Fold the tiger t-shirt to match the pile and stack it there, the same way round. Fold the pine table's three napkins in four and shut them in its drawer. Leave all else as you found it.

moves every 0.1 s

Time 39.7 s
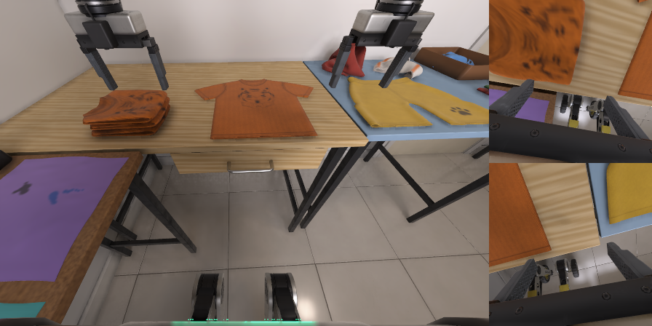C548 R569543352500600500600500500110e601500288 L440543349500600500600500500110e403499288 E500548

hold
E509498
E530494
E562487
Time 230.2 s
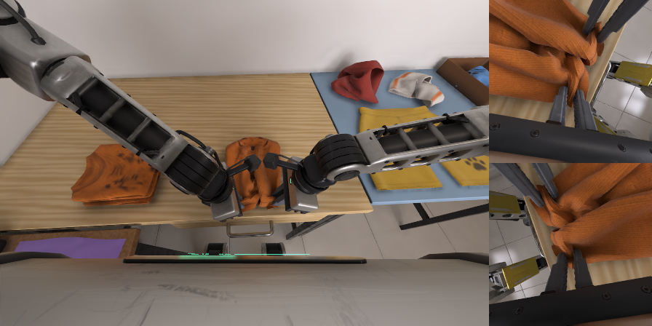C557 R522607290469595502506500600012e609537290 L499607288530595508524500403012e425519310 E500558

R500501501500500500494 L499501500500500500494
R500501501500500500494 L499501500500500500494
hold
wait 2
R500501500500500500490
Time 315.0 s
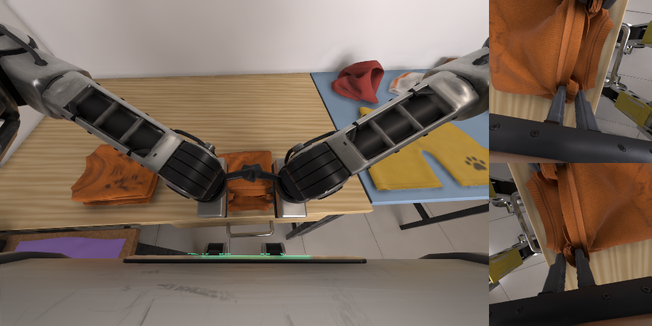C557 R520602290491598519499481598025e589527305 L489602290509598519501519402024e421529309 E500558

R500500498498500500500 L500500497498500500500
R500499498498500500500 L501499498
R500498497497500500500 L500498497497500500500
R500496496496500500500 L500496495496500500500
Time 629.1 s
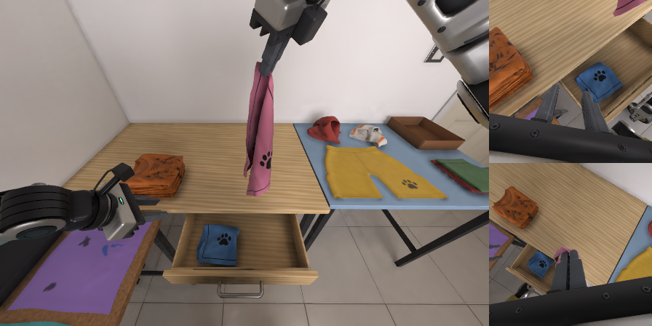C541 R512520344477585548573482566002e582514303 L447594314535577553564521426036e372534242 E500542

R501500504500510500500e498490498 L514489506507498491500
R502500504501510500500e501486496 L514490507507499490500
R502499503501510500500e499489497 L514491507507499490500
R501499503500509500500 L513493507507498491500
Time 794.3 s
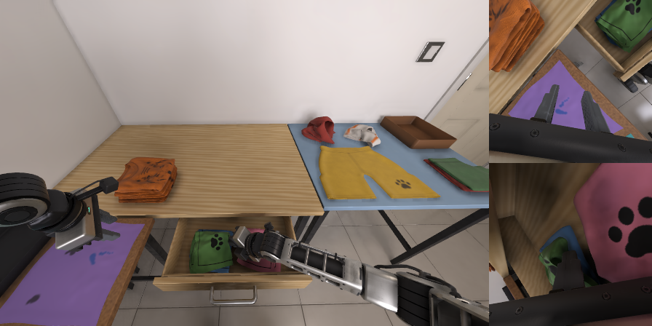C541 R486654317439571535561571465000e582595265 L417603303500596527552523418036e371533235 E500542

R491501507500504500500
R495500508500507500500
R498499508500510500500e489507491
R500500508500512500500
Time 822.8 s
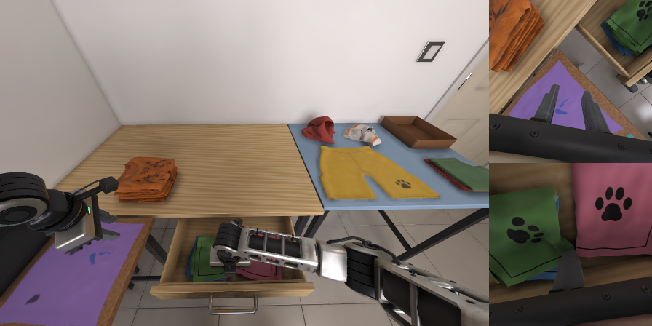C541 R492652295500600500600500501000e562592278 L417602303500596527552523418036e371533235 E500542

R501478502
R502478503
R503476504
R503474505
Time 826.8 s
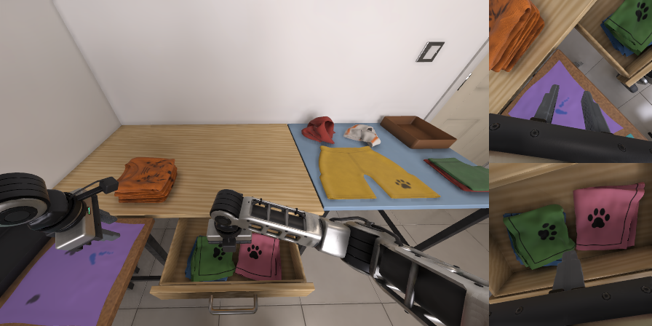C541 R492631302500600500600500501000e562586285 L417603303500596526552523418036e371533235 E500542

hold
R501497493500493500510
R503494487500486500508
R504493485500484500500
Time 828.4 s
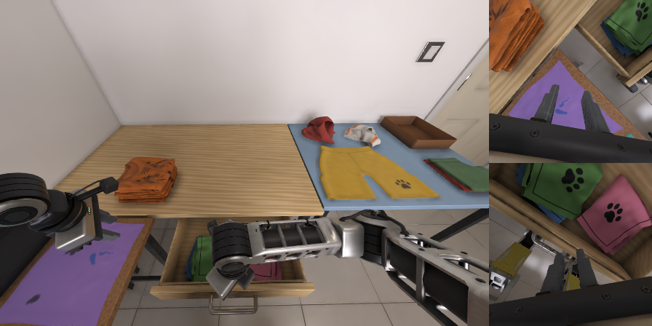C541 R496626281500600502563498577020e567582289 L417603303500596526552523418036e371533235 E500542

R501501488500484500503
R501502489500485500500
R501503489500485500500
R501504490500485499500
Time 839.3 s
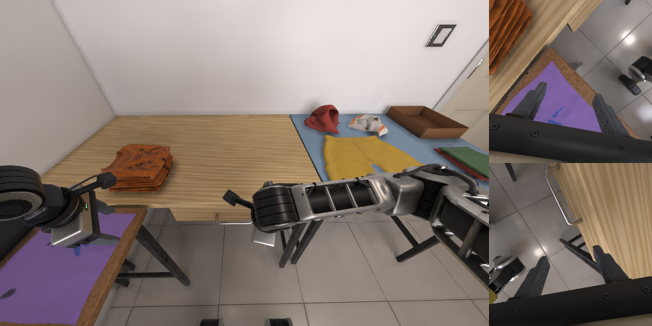C541 R515606310501592538521463590069e586558298 L418599303500596526552523418073e371533235 E500542

R528484495497507502500 L502492501
R530485496497506502508 L502491501500500500507
R532486496497506502500 L502491500
R534486496497507503509 L502491500500500500508
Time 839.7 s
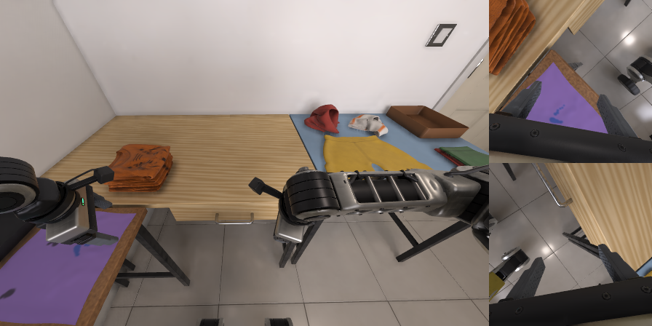C541 R528599308501594534532468589085e599553292 L418595304500596527552523418088e371533235 E500542

R536487498497507503500 L502490501
R538488499497506502508 L502489501499500500507
R539489499497506502500 L502490501
R541489500497507502508 L502489501500500500507
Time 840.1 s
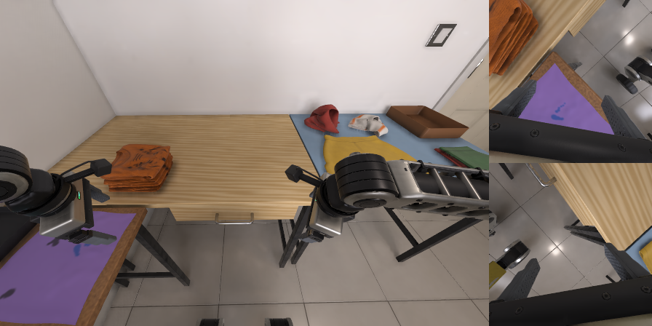C541 R544594307500595530541473587102e615547278 L419590304500597526552522418103e371532236 E500542

R543490501497507502500 L503488501
R541491502497506502500 L503489501
R526495502 L502494500
R509498501500501501500 L500498500
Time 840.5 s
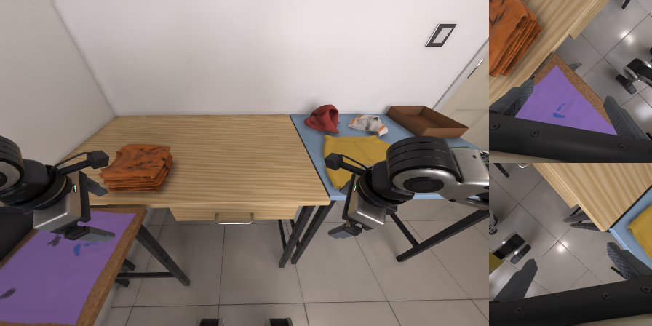C541 R560590308499597526549478584110e625540262 L420586304500597526552522418110e371532237 E500542

hold
hold
hold
hold
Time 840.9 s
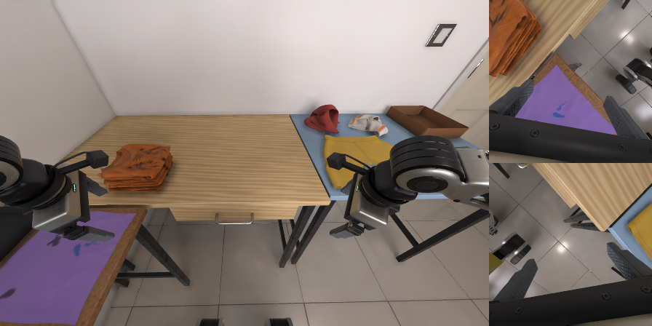C541 R560590308499596526549478584110e626540262 L420586304500597526552522418110e371532237 E500542

hold
hold
hold
hold
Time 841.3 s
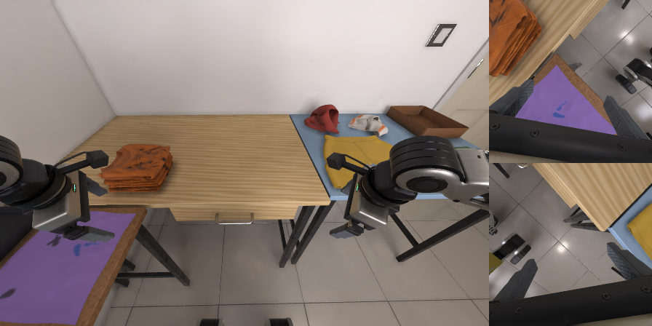C541 R560590308499596526549478584110e626540262 L420586304500597526552522418110e371532237 E500542

done
